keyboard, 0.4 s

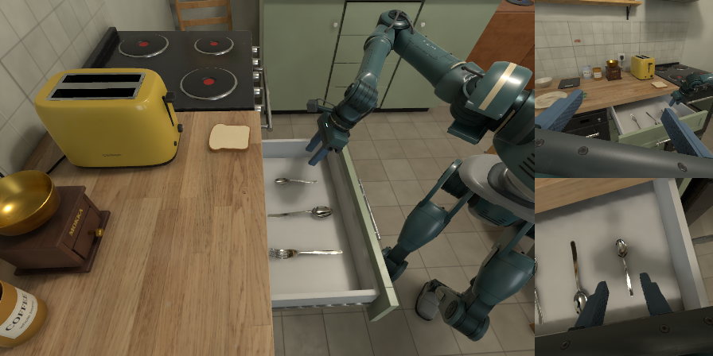R 139 570 547, -42 91 -3, -5 1 100, 45. L 519 250 111, -96 9 27, 29 25 92, 110. Camera 697, 2 78 63, 100 -2 0

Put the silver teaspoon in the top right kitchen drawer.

R> d29 r84 w1 z13
